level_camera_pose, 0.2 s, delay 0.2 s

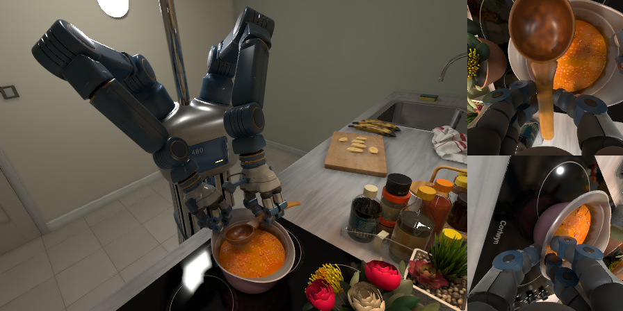R -79 446 468, 45 86 -26, 81 -51 -27, 2, tips 0 -12 116, 15 15 117, -15 9 120. L 42 381 427, 15 94 -31, -62 34 71, 17, tips 0 20 115, 15 -19 117, -15 -20 117. Camera 547, -4 47 88, 100 8 0
R480611367545586474581449473002t500500500i500500500m500500500 L510595357515594469438534571017t500500500i500500500m500500500

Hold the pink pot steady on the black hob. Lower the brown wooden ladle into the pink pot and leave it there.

R480612367544586474582450472000t500510494i502496498m500492496 L511601357519596478438529573003t500492496i500506497m500507497
